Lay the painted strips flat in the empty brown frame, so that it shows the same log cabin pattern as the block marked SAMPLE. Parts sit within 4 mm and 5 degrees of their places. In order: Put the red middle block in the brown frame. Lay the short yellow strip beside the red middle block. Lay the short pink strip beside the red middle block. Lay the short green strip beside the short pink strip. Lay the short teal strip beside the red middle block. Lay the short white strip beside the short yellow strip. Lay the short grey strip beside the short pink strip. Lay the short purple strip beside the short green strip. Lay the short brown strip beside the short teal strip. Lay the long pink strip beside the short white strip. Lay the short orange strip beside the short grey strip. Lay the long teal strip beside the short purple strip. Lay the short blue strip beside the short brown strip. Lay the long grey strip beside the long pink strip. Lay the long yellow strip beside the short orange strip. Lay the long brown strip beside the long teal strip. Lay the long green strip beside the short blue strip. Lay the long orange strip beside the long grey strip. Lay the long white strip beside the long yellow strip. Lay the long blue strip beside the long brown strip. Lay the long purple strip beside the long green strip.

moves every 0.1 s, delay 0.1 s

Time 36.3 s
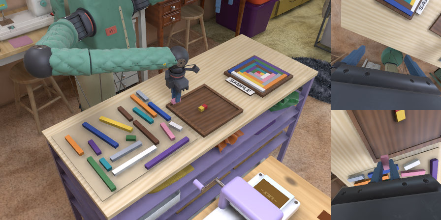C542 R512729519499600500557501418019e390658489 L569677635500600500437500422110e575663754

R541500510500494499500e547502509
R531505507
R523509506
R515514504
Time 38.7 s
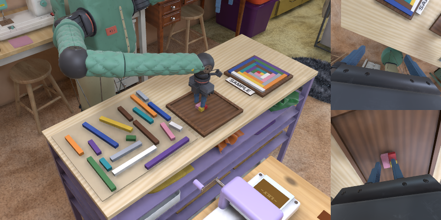C542 R536741525500600500565500424030e415662493 L569677635500600500437500422110e575663754

R496480497500501500500
R485470491500504500500
R473468483500508500500e475491496
R460477474500512499500e462494493
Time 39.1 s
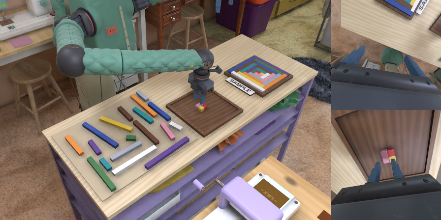C542 R535735524500600500564500423030e411660493 L569677635500600500437500422110e575663754

R451491469500514500500e455502491
R447498465500515500500e451507491
R448499466500516500500e452508493
R448498466500517501500e453508495
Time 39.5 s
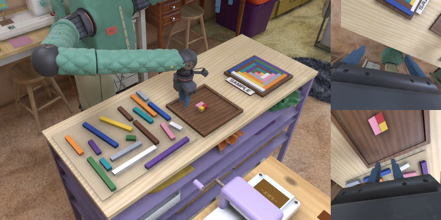C542 R515728510501600500546500411030e390658489 L569677635500600500437500422110e575664754

R447499466500517501500e452511496
R448498466500517500500e453513498
R447499466500516500500e453512501
R448499467500515501500e457514502
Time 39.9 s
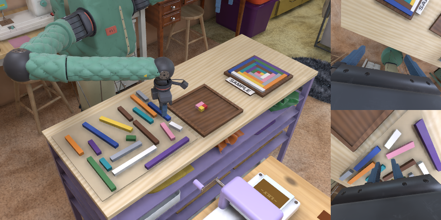C542 R495728496500600500525500403030e366662487 L569677635500600500437500422110e575663754

R450498467500514501500e459516503
R453501469500511500500e461513505
R460502475500508500500
R472503483
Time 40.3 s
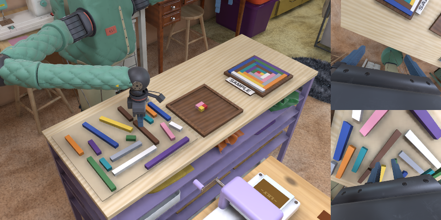C542 R471728480501600500502500400030e344669489 L569677635500600500437500422110e575664754

R483505490
R493503496
R498500500
hold
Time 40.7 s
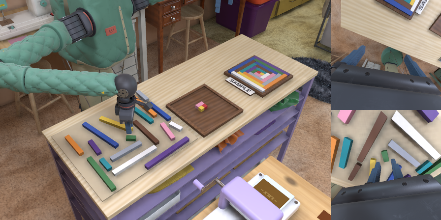C542 R463730474500600500498500400030e337673490 L569677635500600500437500422110e575664754

hold
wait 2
R501498502
hold
R501498502
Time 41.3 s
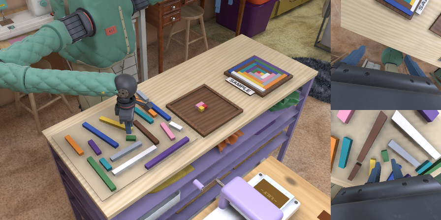C542 R463731474500600500498500400030e337672490 L569677635500600500437500422110e575663754

hold
hold
hold
R500509501
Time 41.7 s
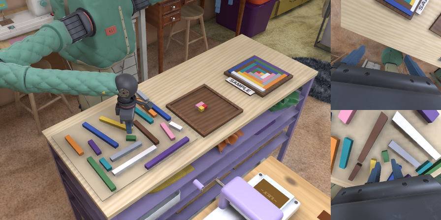C542 R463730474500600500498500400030e337672490 L569677635500600500437500422110e575663754

R500519502
R499522501
R499518501
R499514501e507500498
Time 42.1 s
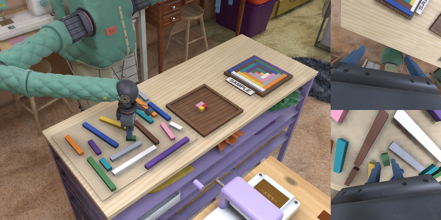C542 R463739474500600500498500400030e337675489 L569677635500600500437500422110e575663754

R500508501
R500503501
R500501502
hold
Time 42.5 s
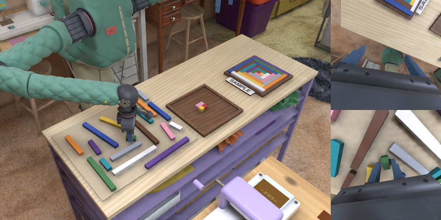C542 R463742474500600500498500400030e337675489 L569677635500600500437500422110e575664754

hold
R499498501500501500485
hold
R500498501500500500500
hold
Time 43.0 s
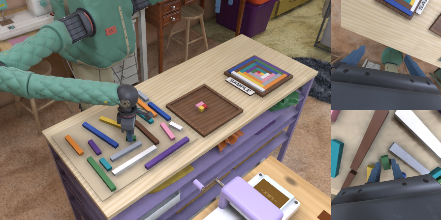C542 R463743474500600500498500400030e337675489 L569677635500600500437500422110e575664754

hold
hold
R499497501
R499490501
R500481501
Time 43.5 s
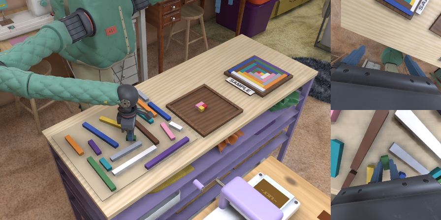C542 R463742474500600500498500400019e337675489 L569677635500600500437500422110e575664754

R500477501
R500478501
R499487501
R500495501
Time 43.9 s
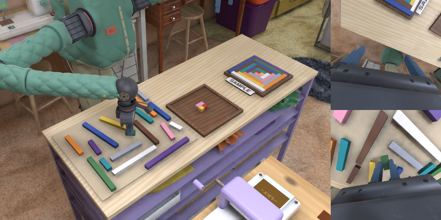C542 R463734474500600500498500400019e337674490 L569677635500600500437500422110e575664754

hold
hold
R507496506500501500500
R516494512500502500500e521489496
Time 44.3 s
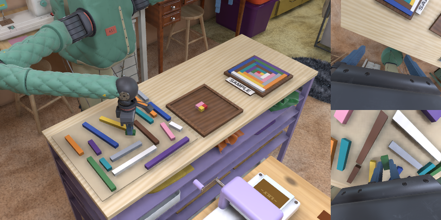C542 R463734474500600500498500400019e337674490 L569677635500600500437500422110e575664754

R529491521499506500500
R540488527500510500500
R547490531500513500500e551481494
R551492534500516500500e557481495
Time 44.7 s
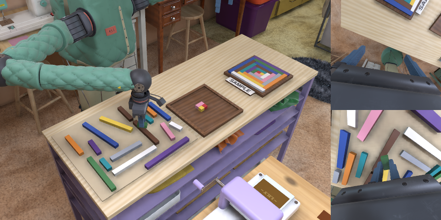C542 R475731482500600500489500401019e348668488 L569677635500600500437500422110e575664754

R552495535500518500500e559482497
R552497535500519499500e560483500
R551498535500520499500e560487502
R550498534500519499500e561488505
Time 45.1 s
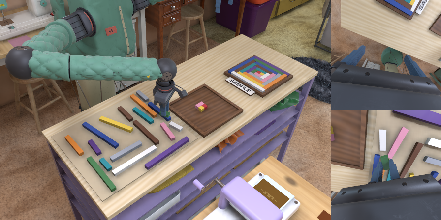C542 R497729497499600500463500407019e371659488 L569677635500600500437500422110e575663754

R551498534500519499500e563490507
R552499535500519499500e563491510
R548499532500516500500e560493512
R546499531500514500500e558495514
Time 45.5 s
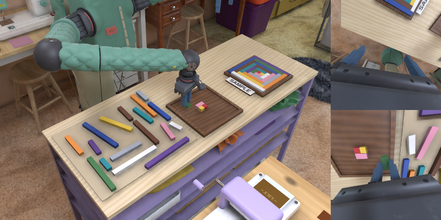C542 R522729514500600500436500423019e396653491 L569677635500600500437500422110e575663754

R541498527500512499500e551497514
R534500522500509499500
R527503518500505499500
R520509514
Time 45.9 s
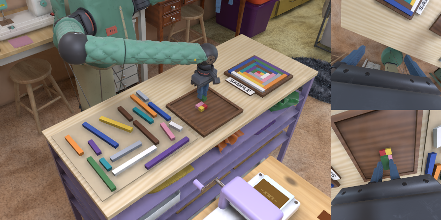C542 R539730525499600500424500435019e416650497 L569677635500600500437500422110e575663754

R512515509
R506519504e517512502
R501516501e511510501
R497512499e507508500
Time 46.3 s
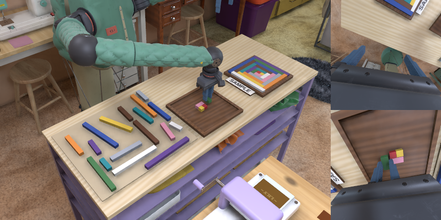C542 R545737529500600500424500435019e423653499 L569677635500600500437500422110e575663754

R496508498e505509499
R497504498
hold
R498499500500500500510
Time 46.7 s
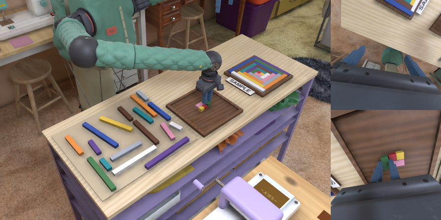C542 R544740528500600500424500435019e424655499 L569677635500600500437500422110e575663754

R498499500500500500507
hold
hold
hold
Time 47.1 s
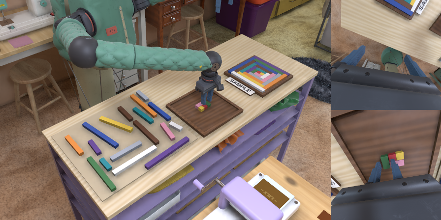C542 R544741528500600500424500435028e423655499 L569677635500600500437500422110e575663754

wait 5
R498499499
hold
hold
R498498500
hold
R498497500
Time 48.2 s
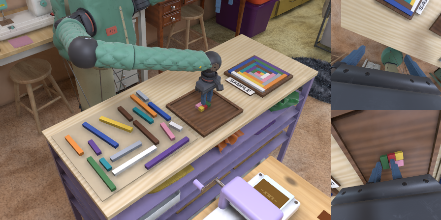C542 R543741528500600500424500435026e423655498 L569677635500600500437500422110e575663754

R498490499
R495480497
R485471489
R473468478e475492494
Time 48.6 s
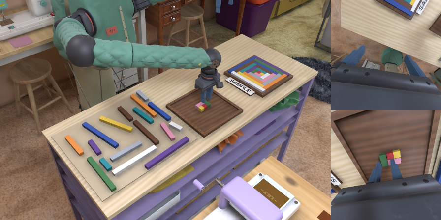C542 R542735527500600500424500435026e422654498 L569677635500600500437500422110e575663754

R461478468e464496490
R454490462e457504487
R450498459e455509487
R450499459e454511488
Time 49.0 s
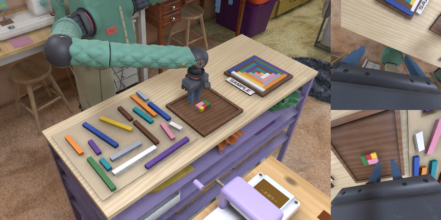C542 R525728512500600500424500435026e404651494 L569677635500600500437500422110e575663754

R452499461e457513490
R450499459e455513492
R450499460e457514494
R451499460e459514496
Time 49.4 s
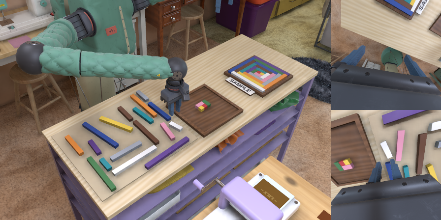C542 R504728494500600500424500435026e381655489 L569677635500600500437500422110e575663755

R451499459e460514498
R450499459e460513500
R452499461e464514501
R452498461e465514502
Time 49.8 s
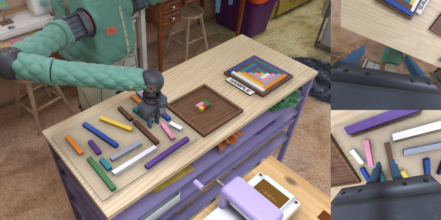C542 R484728476500600500424501435026e359661488 L569677635500600500437500422110e575664754

R451498460e466515503
R451498460e468514504
R451499460e472515504
R453499461e474513505
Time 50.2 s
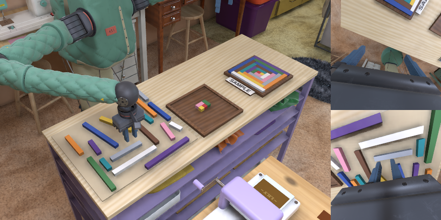C542 R463728457500600500424501435026e341668490 L569677635500600500437500422110e575664754

R456500465
R461500469
R473503479
R483505487
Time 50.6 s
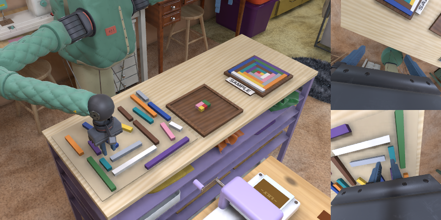C542 R445729442500600501424501435026e329674492 L569677635500600500437500422110e575664754

R493503495
hold
hold
hold
hold
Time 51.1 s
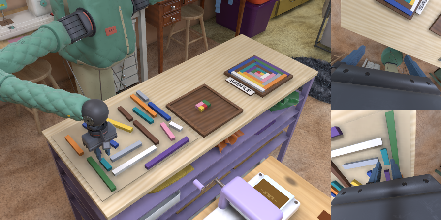C542 R442731440500600500424500435026e326676493 L569677635500600500437500422110e575664754

hold
R501497503
R502497503
hold
hold
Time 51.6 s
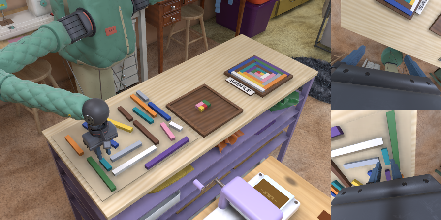C542 R442730440500600500424500435026e327676493 L569677635500600500437500422110e575664754

hold
R499509501
R499520501e507501497
R499522501
R500516502
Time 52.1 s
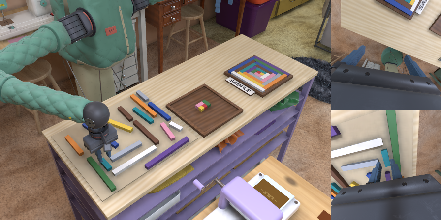C542 R442735440500600500424500435026e327677492 L569677635500600500437500422110e575664754

R500513502
R500508502
R500504501
R500501501
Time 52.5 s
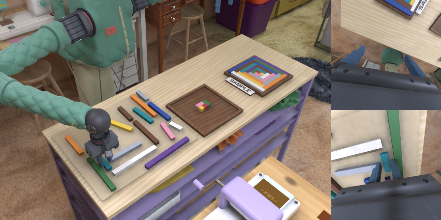C542 R443742440500600500424500435026e327678492 L569677635500600500437500422110e575664754

hold
R500498502500500500489
hold
hold
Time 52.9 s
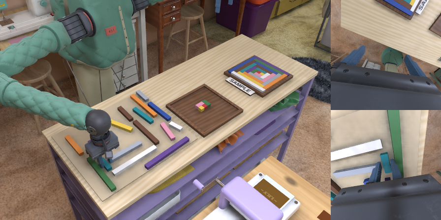C542 R443743440500600500424500435026e327679492 L569677635500600500437500422110e575664754

hold
R499497501
R499489501
R500481501
R500478501
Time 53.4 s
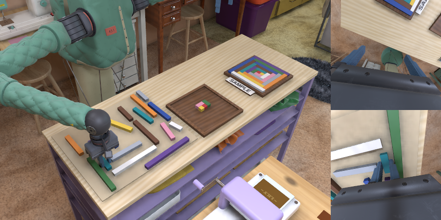C542 R442741440500600500424500435019e327678492 L569677635500600500437500422110e575664754

R500478501e506492499
R500486502e506492499
hold
R500498501
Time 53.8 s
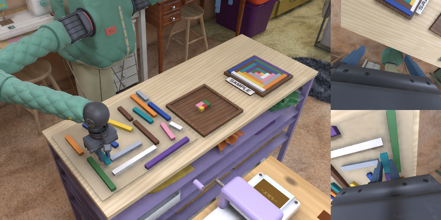C542 R442734440500600500424500435019e327676493 L569677635500600500437500422110e575664754

hold
R501497502
R507496507500499500500
R516493513500497500500
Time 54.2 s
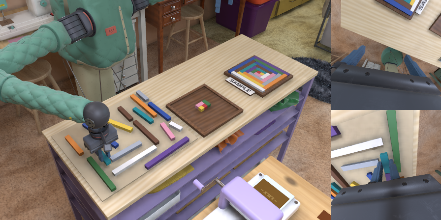C542 R443734440500600500424500435019e327676493 L569677635500600500437500422110e575664754

R529490522499492500500
R540488530499486500500e532485492
R547490536500481500500e539482491
R549493538501478500500e542484491
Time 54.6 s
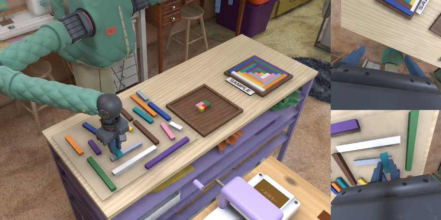C542 R455731449500600500433499426019e335672491 L569677635500600500437500422110e575664754

R551496539500475500500e545484492
R550498538500474499500e547487493
R550497538500473499500e549489494
R551497539500472500500e552489495
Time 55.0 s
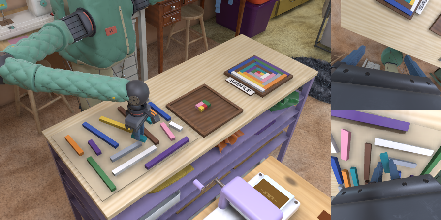C542 R473729463499600500458499409019e351665488 L569677635500600500437500422110e575664754

R550498538500472500500e553492496
R551498539501472499500e555494498
R550499538501473499500e555495500
R550498538500473499500e557497502
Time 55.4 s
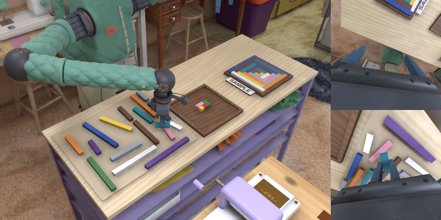C542 R495729480499600500500500400019e372661487 L569677635500600500437500422110e575663754

R550498538500474500500e558498504
R550498538500475500500e559500506
R549498537500477499500e558501508
R547499535500480499500e555502510
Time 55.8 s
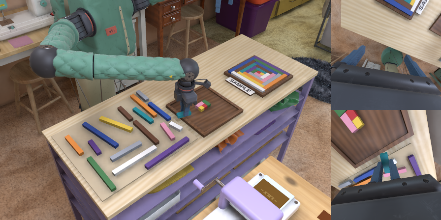C542 R520729499499600500543501410019e395659489 L569677635500600500437500422110e575663754

R541499531500485499500e551503511
R535499527500490499500e544503511
R528503522500494499500e538505510
R520509516
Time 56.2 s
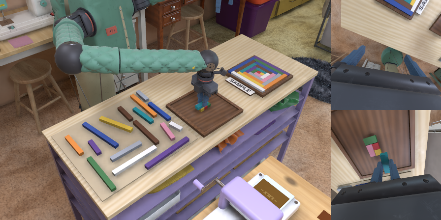C542 R537729512500600500563501422019e414658494 L569677635500600500437500422110e575663754

R513516510
R507519505
R500516503
R497512504
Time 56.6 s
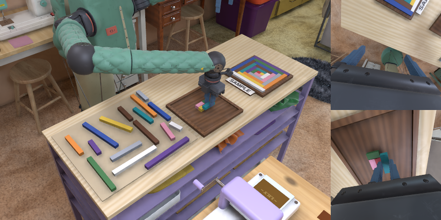C542 R546736518500600500565500424019e422661496 L569677635500600500437500422110e575663754

R497507503
R497504502
hold
R498500500500500500511
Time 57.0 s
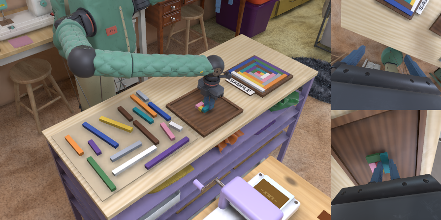C542 R545740520500600500565500424019e422663495 L569677635500600500437500422110e575663754

hold
R499499500
Re508500503
hold
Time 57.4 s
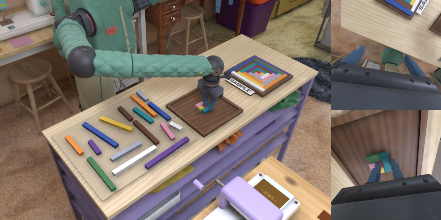C542 R545740519500600500565500424030e422663495 L569677635500600500437500422110e575663754

hold
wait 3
R498499499
R497499499
R497499499
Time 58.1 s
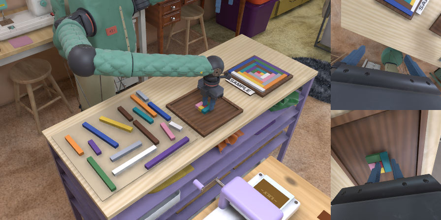C542 R545740519500600500565500424030e422662496 L569677635500600500437500422110e575663754

hold
hold
R498490499500503500500
R496480498500507500500
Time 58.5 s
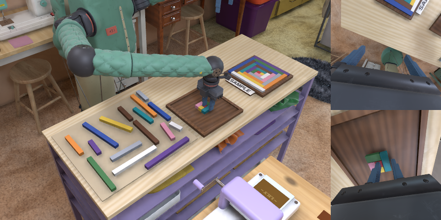C542 R545741519500600500565500424030e421662495 L569677635500600500437500422110e575663754

R490472494500515500500
R482471488500524500500e489487500
R476478483500528500500
R474488482500528500500
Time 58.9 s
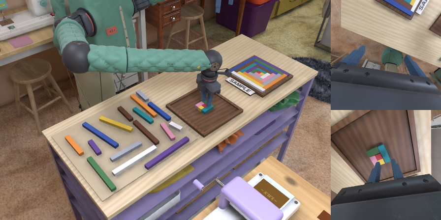C542 R542732517500600500551500414030e416657495 L569677635500600500437500422110e575663754

R474496481500528500500
R475498482500528500500e482498496
R474499482500528500500e482497497
R474498482500528500500e482499497
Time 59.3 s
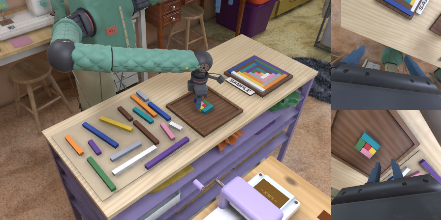C542 R530728508500600500505500400030e405654493 L569677635500600500437500422110e575663754

R473499481500528500500e481502496
R472498480500528500500e480501496
R470500479500527500500e479503496
R469502478500525500500e478505496
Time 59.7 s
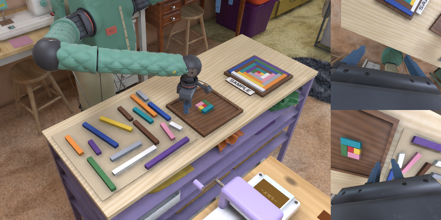C542 R521728501500600500469500405030e393653491 L569677635500600500437500422110e575663754

R476504483500516500500e485505497
R484505489500508500500
R492503495
hold
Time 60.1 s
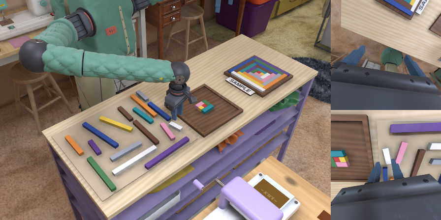C542 R509730492501600500441500420030e383654489 L569677635500600500437500422110e575663754

R499499501
R499499501
hold
hold
R499509500
